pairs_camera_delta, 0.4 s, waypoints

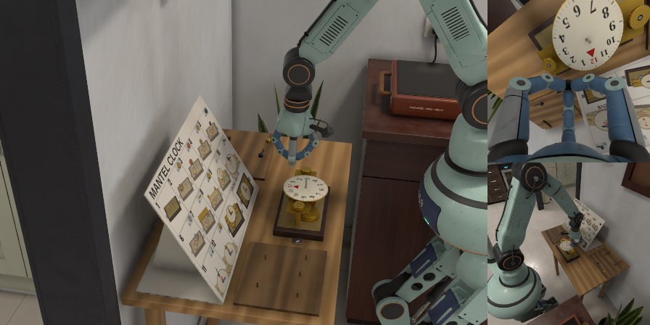R 120 -5 1635, -2 83 56, -93 19 -32, 10, tips 0 -14 132, 11 6 132, -11 6 133. Base. Camera 1816, 0 -83 -55

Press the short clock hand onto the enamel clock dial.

position x=+29 y=+35 z=-46 rotation rx=-0.4 ry=+14.3 rz=+9.1 grip=-10 thumb thumb_x=+0 thumb_y=+3 thumb_z=-2 index index_x=-5 index_y=-3 index_z=-3 middle middle_x=+5 middle_y=-3 middle_z=-4 | base forward=+0 left=+0 turn_left=+0.0
